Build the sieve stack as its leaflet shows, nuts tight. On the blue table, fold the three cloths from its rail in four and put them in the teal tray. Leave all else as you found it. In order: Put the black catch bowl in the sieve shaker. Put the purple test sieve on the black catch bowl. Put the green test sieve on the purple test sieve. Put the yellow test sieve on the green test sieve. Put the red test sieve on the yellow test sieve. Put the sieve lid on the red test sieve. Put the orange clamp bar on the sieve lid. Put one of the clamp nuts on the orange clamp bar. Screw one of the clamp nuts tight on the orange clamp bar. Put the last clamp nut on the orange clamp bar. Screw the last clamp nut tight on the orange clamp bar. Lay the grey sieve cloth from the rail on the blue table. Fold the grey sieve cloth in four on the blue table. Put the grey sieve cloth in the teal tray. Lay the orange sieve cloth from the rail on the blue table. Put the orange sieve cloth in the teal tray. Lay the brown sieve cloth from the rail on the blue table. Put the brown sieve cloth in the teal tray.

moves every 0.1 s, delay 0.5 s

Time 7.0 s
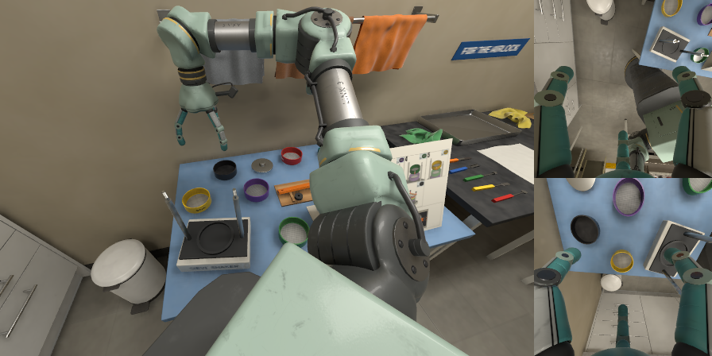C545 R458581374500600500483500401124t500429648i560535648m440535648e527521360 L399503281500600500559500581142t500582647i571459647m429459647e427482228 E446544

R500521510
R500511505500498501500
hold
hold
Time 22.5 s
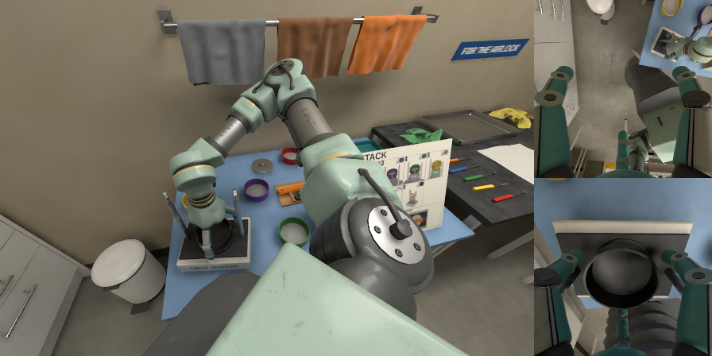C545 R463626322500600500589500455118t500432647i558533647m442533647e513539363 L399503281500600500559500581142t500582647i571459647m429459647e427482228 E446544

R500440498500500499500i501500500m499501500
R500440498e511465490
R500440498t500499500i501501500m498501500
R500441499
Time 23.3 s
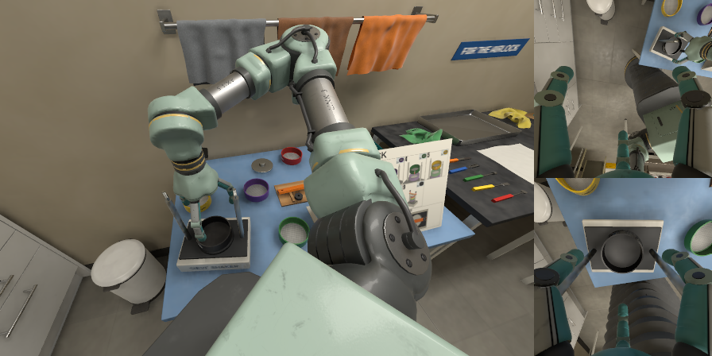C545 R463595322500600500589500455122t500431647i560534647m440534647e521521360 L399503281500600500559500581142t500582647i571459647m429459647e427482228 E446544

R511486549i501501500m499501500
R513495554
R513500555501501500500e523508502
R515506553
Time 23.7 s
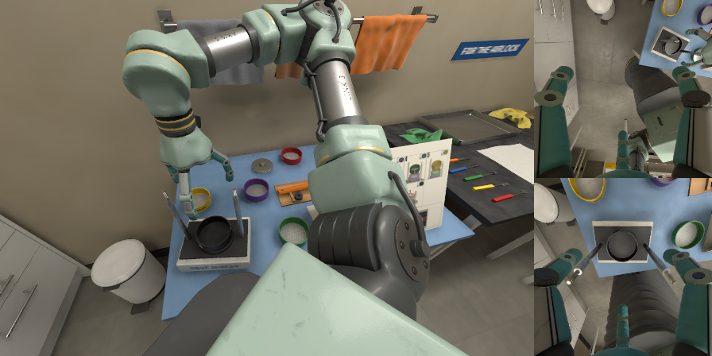C545 R464576326500600500589500455124t500429647i561535647m439535647e527513357 L399503281500600500559500581142t500582647i571459647m429459647e427482229 E446544

R517515549
R520527540501502499500
R521538532501503499500e518532510
R522544526501504500500e518536509
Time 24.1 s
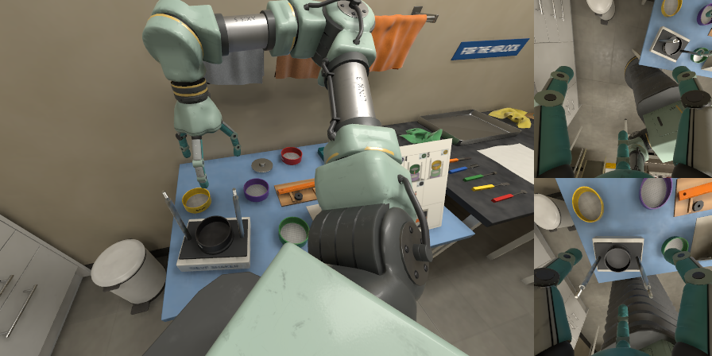C545 R468573344500600499589500455126t500429647i562536647m439535647e537515357 L399503281500600500559500581142t500582647i571459647m429459647e427482228 E446544

R522546524501503500500
R523547523501503500500
R523547522501503500500e518534504
R523546522501503500500
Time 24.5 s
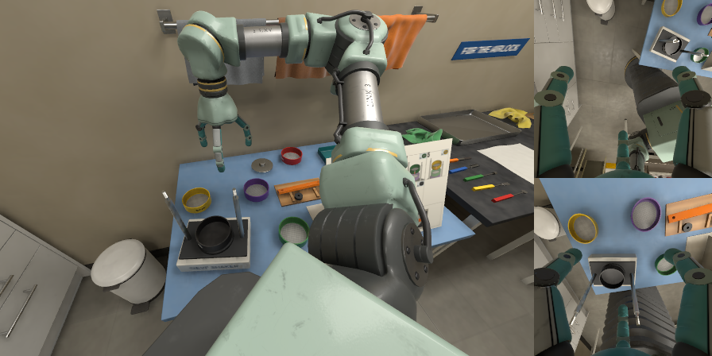C545 R474581359501600499588499452126t500429647i562536647m438536647e545522359 L399503281500600500559500581142t500582647i571459647m429459647e427482228 E446544

R522547522500503500500
R521548520500503500500
R518550517500503500500t500502500i499499500m501499500
R513552512t500505501i496497501m505497501
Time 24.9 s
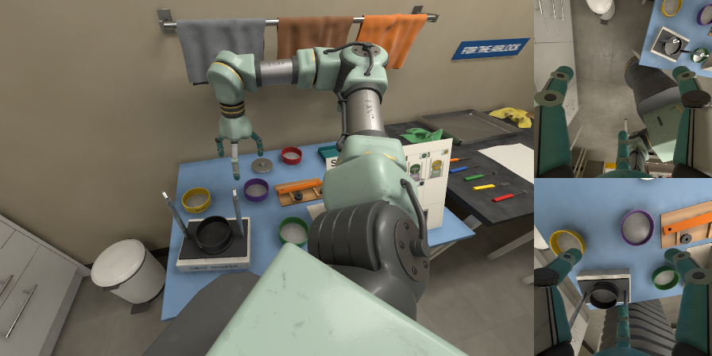C545 R482598368501600500586499449126t500429647i562536647m438536647e552534361 L399502281500600500559500581142t500582647i571459647m429459647e427482228 E446544

R508553507t500503500i499499500m501499500
R504551502t500502500i498498500m502499500
R502545500t500506500i492495501m508496501
R500535499t500499500i500500499m500500499
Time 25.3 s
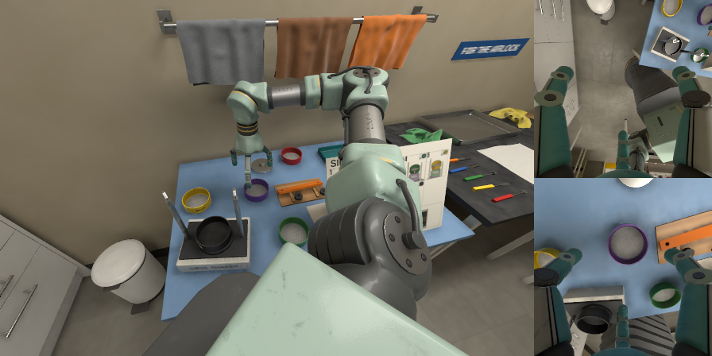C545 R489616376501600499584499446126t500429647i561536647m439535647e557544361 L399503281500600500559500581142t500582647i571459647m429459647e427482228 E446544

R500525498t500505501i493496501m507496501
R500513498t500497499i503502499m497502499
R501505498
hold
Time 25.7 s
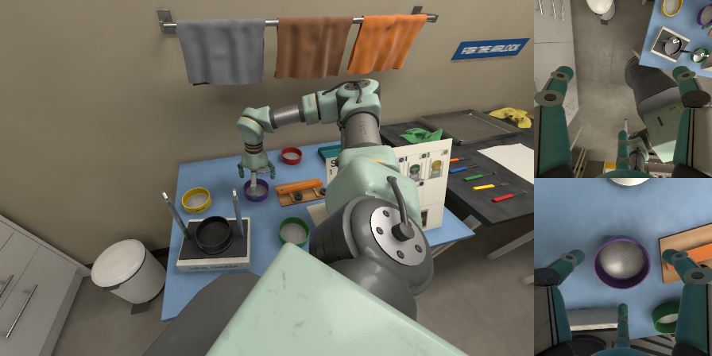C545 R491634378501600499584499445116t500434647i557533648m443533648e555550362 L399503281500600500559500581142t500582647i571459647m429459647e427482228 E446544

hold
R500498499
Rt500507500i497498500m503498500
Rt500515500i490495500m509494500
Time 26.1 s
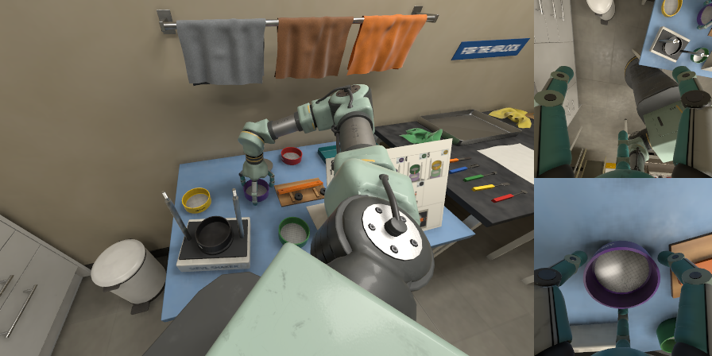C545 R491641378501600500584499445115t500434647i556532647m444533647e553552363 L399503281500600500559500581142t500582647i571459647m429459647e427482228 E446544

Rt500513500i490495500m509494500
Rt500507500i490495500m510495500
Rt500492500i500499500m501500500
Rt500496501i495496500m505498500
Rt500503501i489494500m511494500
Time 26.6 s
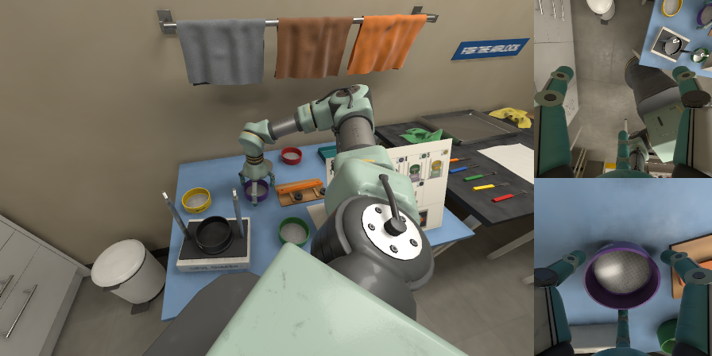C545 R491641378501600500584499445108t500440647i554531647m446531647e553552363 L399503281500600500559500581142t500582647i571459647m429459647e427482228 E446544

Rt500509500i485492499m514492499
hold
Rt500513499i484491498m516491498
hold
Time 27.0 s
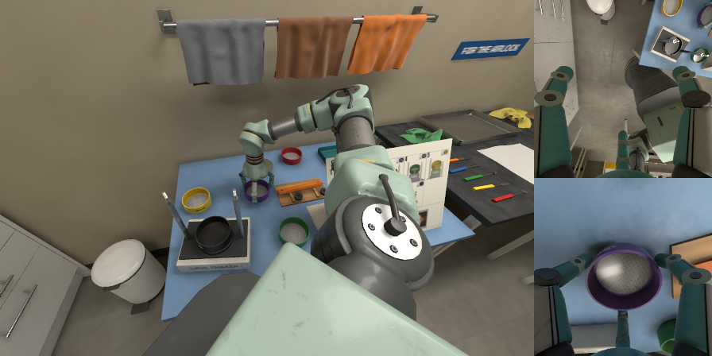C545 R491641378501600500584499445099t500440647i550528647m451528647e553552363 L399503281500600500559500581142t500582647i571459647m429459647e427482228 E446544

Rt500513499
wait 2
R501488499
R500476498
R500460498501500501500
R498449496
R495443493
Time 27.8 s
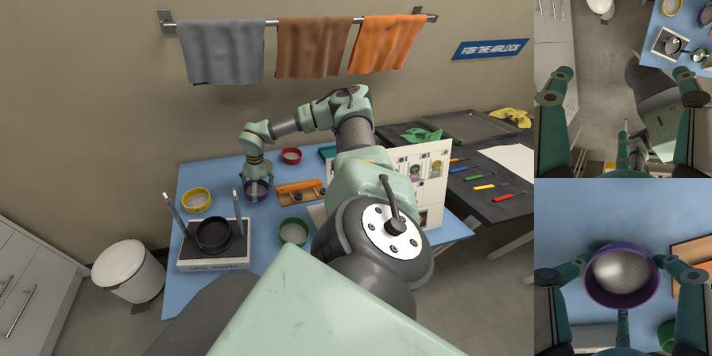C545 R491641378501600500584499445093t500443647i546527647m454526647e553552363 L399503281500600500559500581142t500582647i571459647m429459647e427482228 E446544

R491443490500499500500
R486445486500498500500
R482447484500497500500
R480448482500497499500
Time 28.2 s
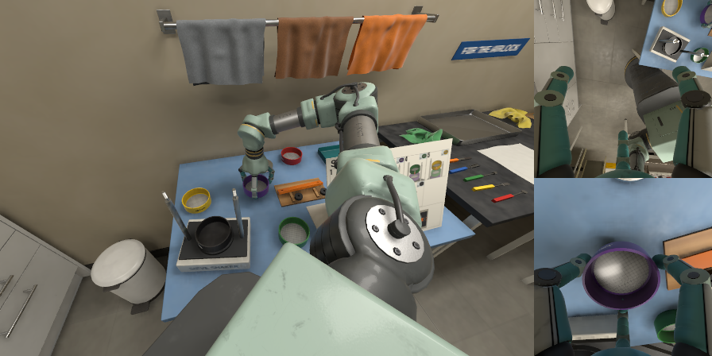C545 R491631377500600500584500445093t500443647i546527647m454526647e557549362 L399503281500600500559500581142t500582647i571459647m429459647e427482228 E446544

R480448481500497499500
R480447481500497499500i485490498
R481447480500497500500
R481448481500497500500e479470498
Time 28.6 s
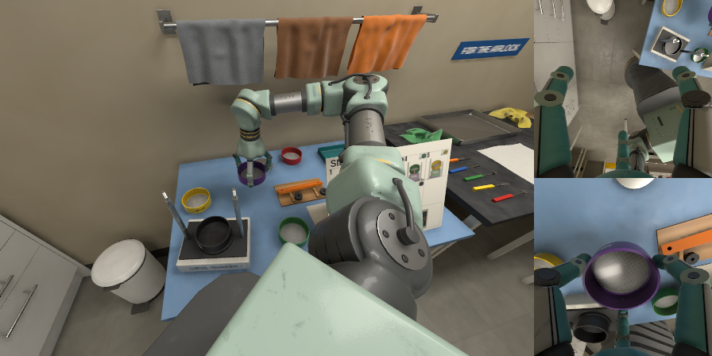C545 R487612374499600501585501447093t500443647i546527647m454526647e556544361 L399503281500600500559500581142t500582647i571459647m429459647e427482228 E446544

R481449480500497500500
R481453475500497500500
R481458467500497500500
R482471457
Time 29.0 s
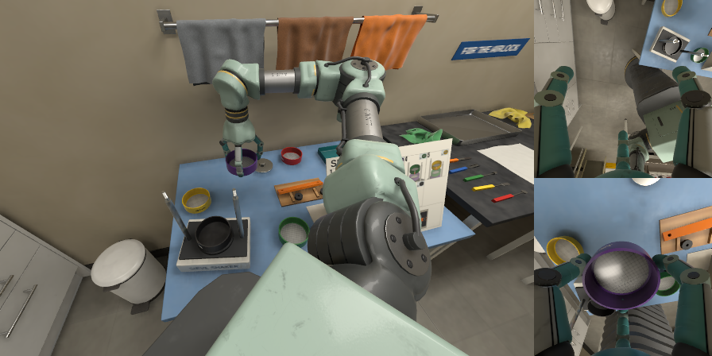C545 R480594368500600501587500450093t500443647i547526647m454526647e550536362 L399503281500600500559500581142t500582647i571459647m429459647e427482228 E446544

R484483450
R487494445
R488498444
R488499443
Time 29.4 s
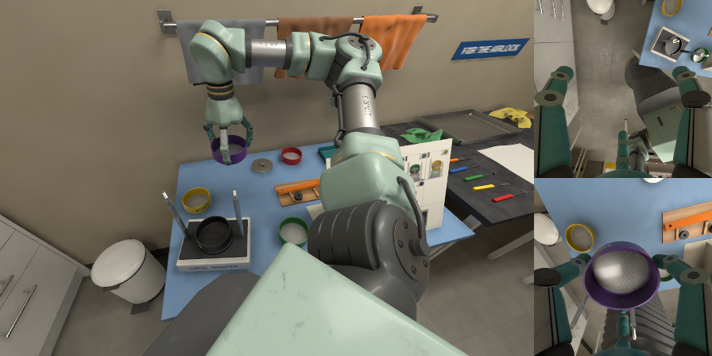C545 R473578360500600501588501453093t500443647i547526647m454526647e543526360 L399503281500600500559500581142t500582647i571459647m429459647e427482228 E446544

R488502444
R490512449
R492525458
R495540473e478516505
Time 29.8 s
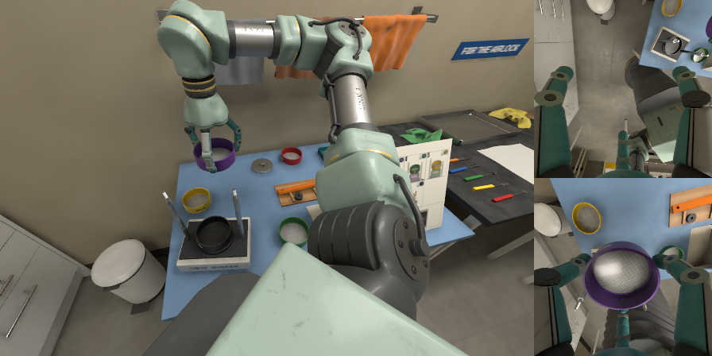C545 R468574343500600501589501454093t500443647i547526647m454526647e535522360 L399503281500600500559500581142t500582647i571459647m429459647e427482228 E446544

R497549487
R500554496
R501554499
R501550499
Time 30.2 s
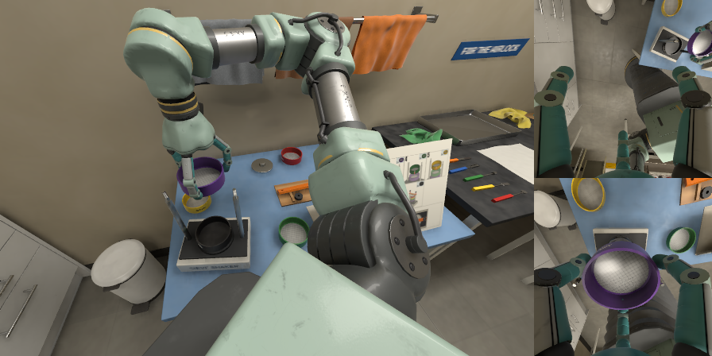C545 R464578325500600501589500454093t500443647i547526647m454526647e524521360 L399503281500600500559500581142t500582647i571459647m429459647e427482228 E446544

R500544498
R500535498
R500525498
R501514499
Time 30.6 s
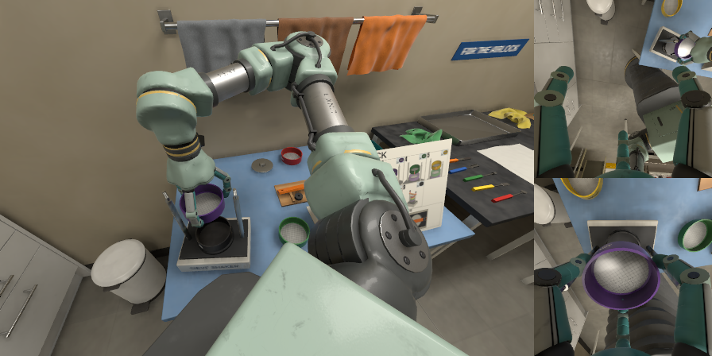C545 R464596322500600501589500454093t500443647i547526647m454526647e520530362 L399503281500600500559500581142t500582647i571459647m429459647e427482228 E446544

hold
hold
hold
R500498498
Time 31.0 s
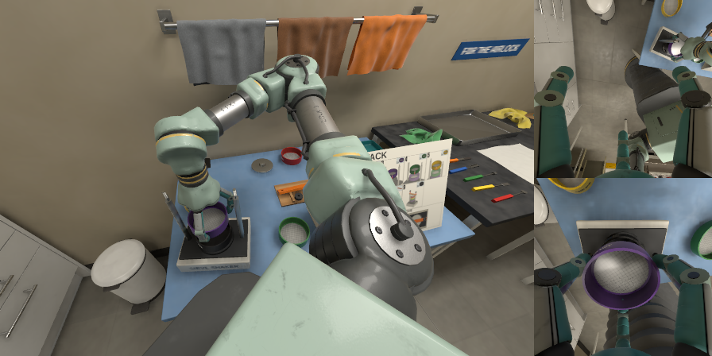C545 R463610322500600501589500454093t500443647i547526647m454526647e518538364 L399503281500600500559500581142t500582647i571459647m429459647e427482228 E446544

hold
Ri485489498
R500503498
R501510498499500500500
R501513498
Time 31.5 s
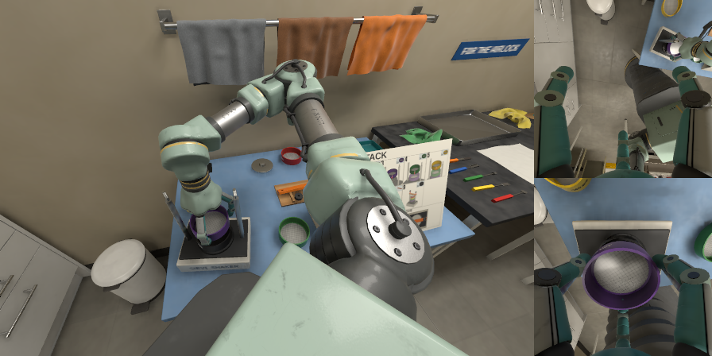C545 R463612322500600501589500454093t500443647i547526647m454526647e518539364 L399503281500600500559500581142t500582647i571459647m429459647e427482228 E446544

R501509498
R501503499
hold
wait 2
R500500498
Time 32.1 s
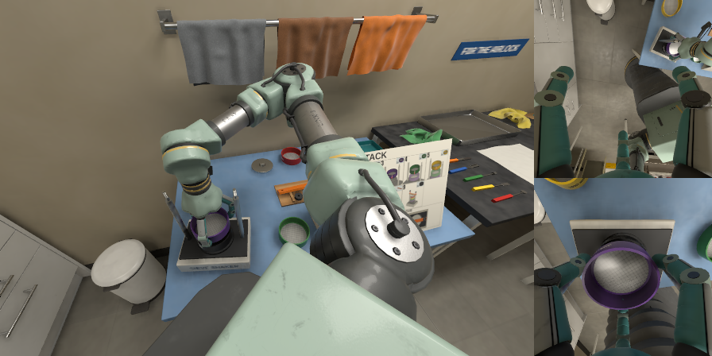C545 R464615322500600500589500454093t500442647i547526647m454526647e517542364 L399503281500600500559500581142t500582647i571459647m429459647e427482228 E446544

R500501498
R500503498
R500504499
R500504499
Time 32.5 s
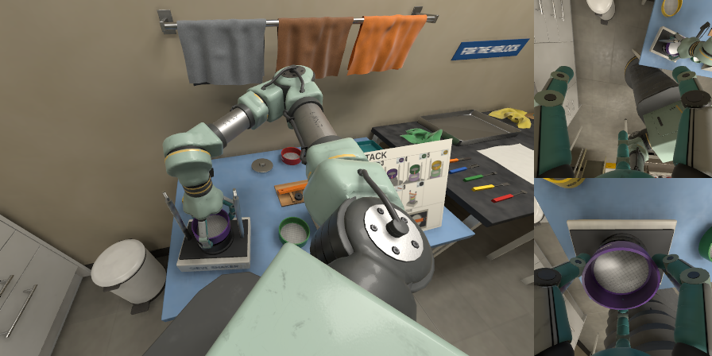C545 R464616322500600500589500454093t500442647i547526647m454526647e518542365 L399503281500600500559500581142t500582647i571459647m429459647e427482228 E446544

R500504499
R500504498m514490498
R501504498
R501503498
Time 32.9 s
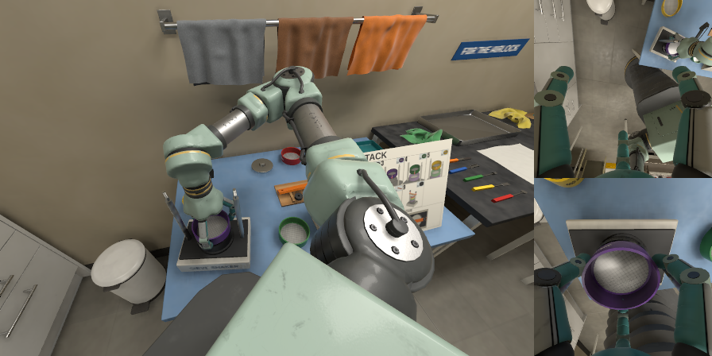C545 R464617322500600500589500454093t500442647i547526647m454526647e517543365 L399503281500600500559500581142t500582647i571459647m429459647e427482228 E446544

hold
R500498499
hold
hold
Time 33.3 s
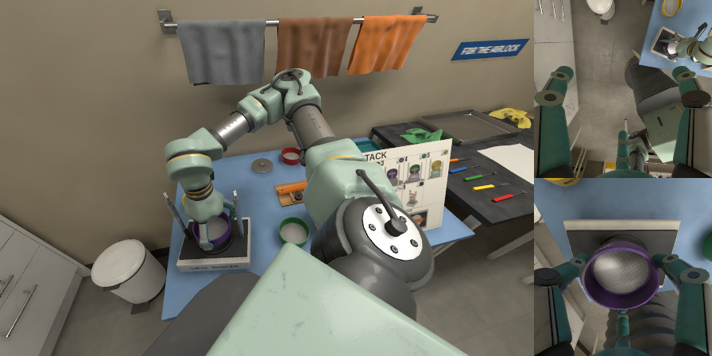C545 R464619322500600500589500454093t500442646i547525647m454526647e517544365 L399503281500600500559500581142t500582647i571459647m429459647e427482228 E446544

hold
hold
hold
hold
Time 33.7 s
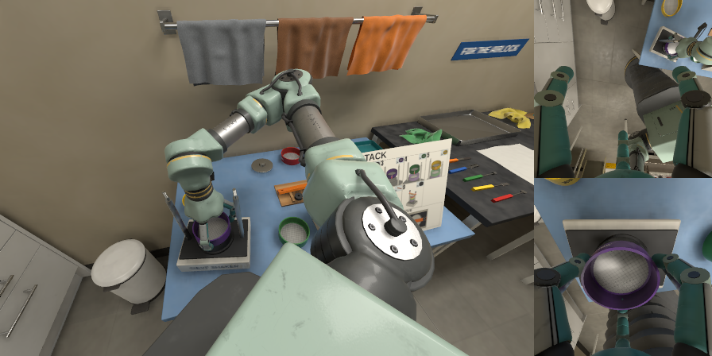C545 R464619322500600500589500454093t500442646i547525646m454525646e517544365 L399503281500600500559500581142t500582647i571459647m429459647e427482228 E446544

R500500499
hold
hold
R501500498
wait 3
R500498499
hold
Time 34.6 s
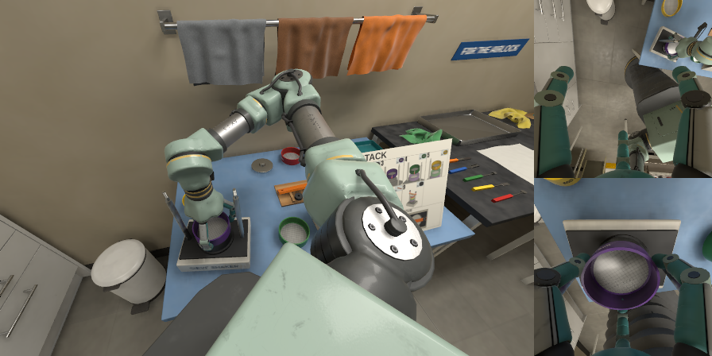C545 R464619322500600500589500454093t500442646i547525646m454525646e517544365 L399503281500600500559500581142t500582647i571459647m429459647e427482228 E446544

hold
hold
R501499498t500511500i488493499m511493499
Rt500504500i495497500m504497500
Rt500499500i501500500m499500500
Rt500498500i502501500m498501500
R500499499t500497500i503501500m498502500
Rt500496500i503502500m497502500
Rt500491500i510506500m489507500
Rt500494500i508506500m490506500
Rt500498500i506505500
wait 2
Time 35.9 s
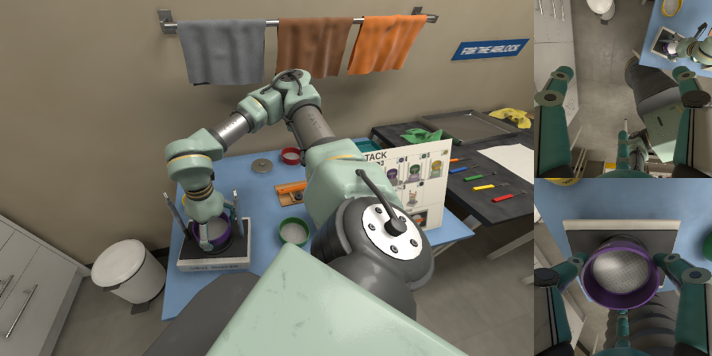C545 R464619322500600500589500454099t500438646i550526646m452527647e517544365 L399503281500600500559500581142t500582647i571459647m429459647e427482228 E446544

Ri500501500
hold
hold
hold
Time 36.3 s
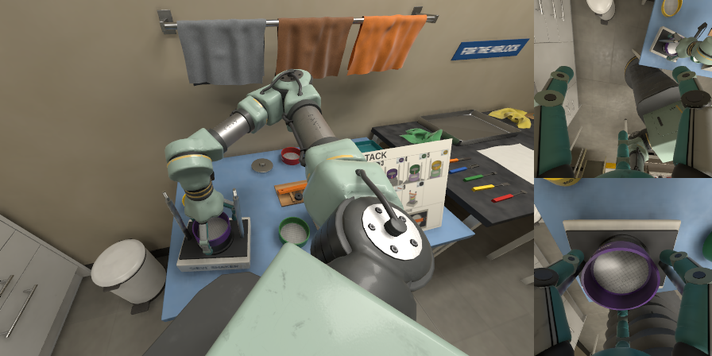C545 R464619322500600500589500454118t500433647i558533647m442533647e517544365 L399503281500600500559500581142t500582647i571459647m429459647e427482228 E446544

R500489498m500501500
R500478498t500499500i501501500m499501500
R500462498
R501451498t500498500i501501500m499501500
R500444498t500499500
R500442498t500499500i501500500m499501500
R500442498t500499500
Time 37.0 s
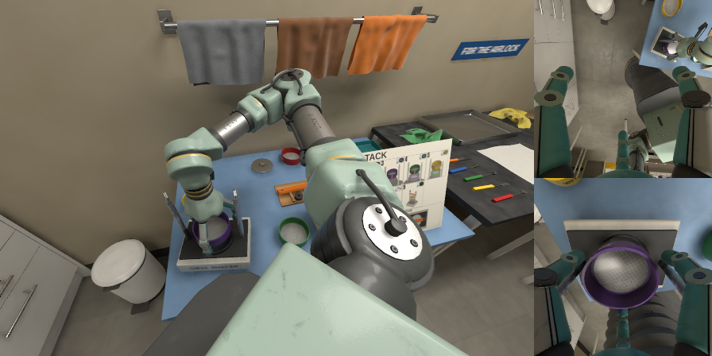C545 R464616322500600500589500454119t500433646i558534647m442534647e517543364 L399503281500600500559500581142t500582647i571459647m429459647e427482228 E446544

R500443498501500499500i502501500m499501500
R500447498
R500452498m499500500
R500462498e503477492
